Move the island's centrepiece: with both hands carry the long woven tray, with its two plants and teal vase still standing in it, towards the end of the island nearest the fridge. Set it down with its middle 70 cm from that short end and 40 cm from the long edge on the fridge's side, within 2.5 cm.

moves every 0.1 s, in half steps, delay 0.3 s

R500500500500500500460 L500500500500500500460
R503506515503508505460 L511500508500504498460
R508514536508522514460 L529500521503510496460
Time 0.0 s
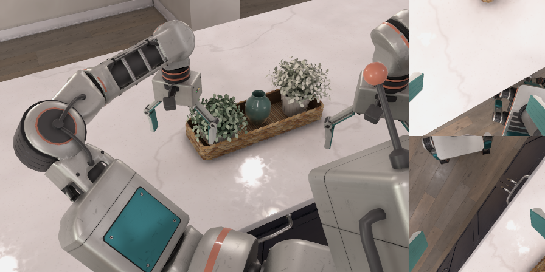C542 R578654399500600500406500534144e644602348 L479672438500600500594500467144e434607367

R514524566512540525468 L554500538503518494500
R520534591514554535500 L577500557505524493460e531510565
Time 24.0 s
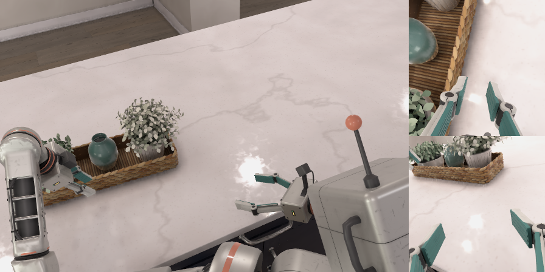C542 R522715427421534550554500584100e656711390 L411709432526589537535528410032e410709348

hold
hold
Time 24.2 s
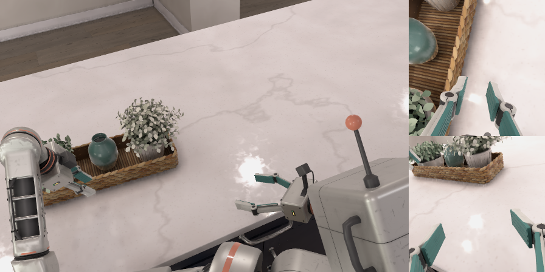C542 R522715427421534550554500584100e656711390 L411709431526589537535528410032e410709348

hold
hold
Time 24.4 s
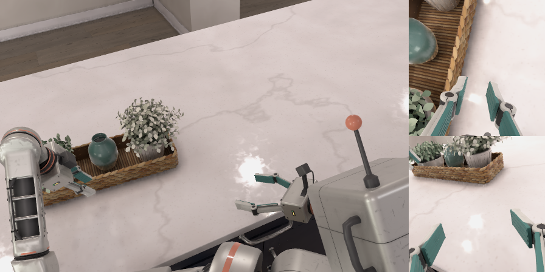C542 R522715427421534550554500584100e657711390 L411709431526589537535528410032e410709348

done
